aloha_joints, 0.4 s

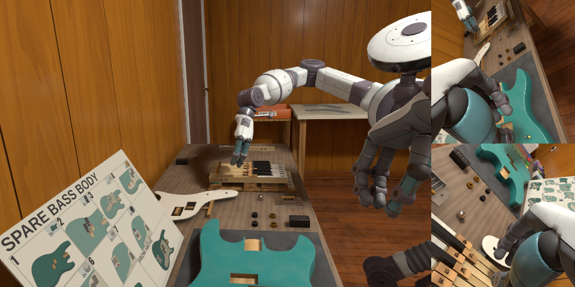R joints -28 126 65 116 116 -39 -49, 691 -101 110, 31 5 -95, -5 100 3, 19, tips 22 38 153, 33 77 155, 9 78 155. L joints -38 67 113 130 121 -89 -49, 383 499 263, 24 24 -94, -40 91 13, 20, tips 21 -38 153, 34 -78 154, 9 -78 155. Torso joints 270. Base. Camera 551 972 490, 19 -94 -28, -98 -19 -4
[-0.668, 1.173, 1.980, 2.270, 2.109, -1.555, -0.854, 0.16, 0.021, -0.038, 0.153, 0.034, -0.078, 0.154, 0.009, -0.078, 0.155, -0.488, 2.207, 1.128, 2.021, 2.027, -0.684, -0.854, 0.16, 0.022, 0.038, 0.153, 0.033, 0.077, 0.155, 0.009, 0.078, 0.155, 0.270, 0.000, 0.000, 0.000]

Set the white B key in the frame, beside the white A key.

[-0.667, 1.174, 1.982, 2.270, 2.110, -1.557, -0.852, 0.17, 0.021, -0.038, 0.153, 0.034, -0.077, 0.154, 0.009, -0.078, 0.155, -0.307, 2.012, 0.944, 2.159, 1.633, -0.602, -0.239, 0.16, 0.022, 0.038, 0.153, 0.033, 0.077, 0.155, 0.009, 0.078, 0.155, 0.269, 0.000, 0.000, 0.000]
